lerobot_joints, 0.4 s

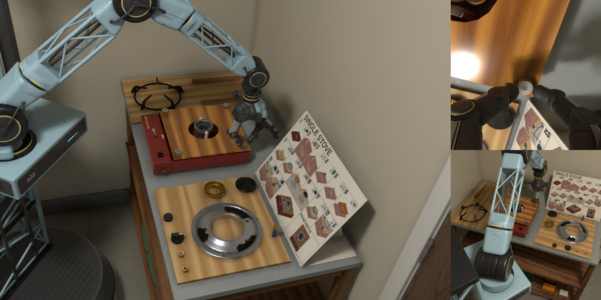R joints -45 46 -7 86 7 49 -15, 643 491 108, 0 0 -100, 63 77 0, 19, tips 0 -22 175, 30 114 165, 0 20 178, -30 112 167. Torso joints 482. Base. Camera 999 -851 1247, -23 72 -65, 93 37 8
{"j1.pos": -44.7, "j2.pos": 46.1, "j3.pos": -7.0, "j4.pos": 85.6, "j5.pos": 6.6, "j6.pos": 48.8, "j7.pos": -15.1, "grip.pos": 12, "thumb_x.pos": 0.0, "thumb_y.pos": -22.3, "thumb_z.pos": 175.4, "index_x.pos": 30.3, "index_y.pos": 113.9, "index_z.pos": 165.4, "middle_x.pos": 0.0, "middle_y.pos": 19.7, "middle_z.pos": 177.5, "ring_x.pos": -30.3, "ring_y.pos": 112.1, "ring_z.pos": 166.5, "t1.pos": 481.8, "forward.pos": 0.0, "left.pos": 0.0, "turn_left.pos": 0.0}

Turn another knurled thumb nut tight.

{"j1.pos": -37.9, "j2.pos": 46.0, "j3.pos": 3.5, "j4.pos": 86.0, "j5.pos": -3.7, "j6.pos": 48.1, "j7.pos": -52.4, "grip.pos": 18, "thumb_x.pos": 0.0, "thumb_y.pos": -26.2, "thumb_z.pos": 175.4, "index_x.pos": 30.3, "index_y.pos": 124.3, "index_z.pos": 157.8, "middle_x.pos": 0.0, "middle_y.pos": 24.5, "middle_z.pos": 177.6, "ring_x.pos": -30.3, "ring_y.pos": 124.0, "ring_z.pos": 157.0, "t1.pos": 483.4, "forward.pos": 0.0, "left.pos": 0.0, "turn_left.pos": 0.0}
